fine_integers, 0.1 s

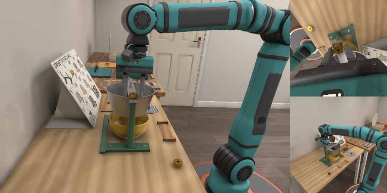R 540 106 210, 0 0 -100, 100 -9 0, 38. Camera 575 724 425, -11 -93 -34, -99 9 8
54040,10583,20995,23202,21127,3,3794

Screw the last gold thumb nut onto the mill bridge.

53937,10521,21384,23239,21088,25,3794
